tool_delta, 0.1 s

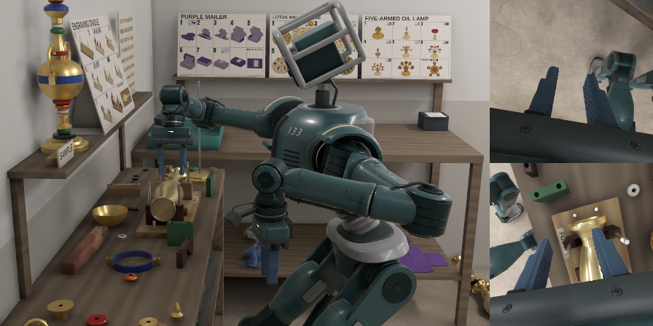R -199 483 1748, -1 96 -29, -100 1 7, 47. L 54 558 1234, 1 100 0, -24 1 97, 30. Base. Camera 1420, 0 25 97, 100 -1 0

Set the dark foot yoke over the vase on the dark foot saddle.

R546485527499492502487 L500500500500500500500 B500500500
